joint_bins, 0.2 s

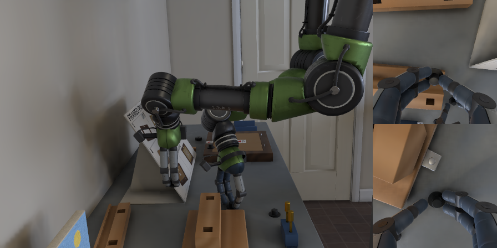R joints -28 -3 82 40 -83 80, 351 1 22, 0 0 -100, 50 -86 0, 22, tips 0 -20 145, 12 20 146, -12 19 146. L joints -10 6 88 39 -87 101, 496 75 122, 0 0 -100, 0 -100 0, 11, tips 0 14 144, 12 -13 147, -12 -14 147. Torso joints 835. Base. Camera 361 930 476, 10 -96 -24, -99 -9 -6

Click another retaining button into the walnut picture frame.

128 129 125 128 129 127 34 128 126 128 128 131 128 128 131 128 128 128 128 128 128 128 0 128 128 128 128 128 128 128 128 128 128 128 128 128
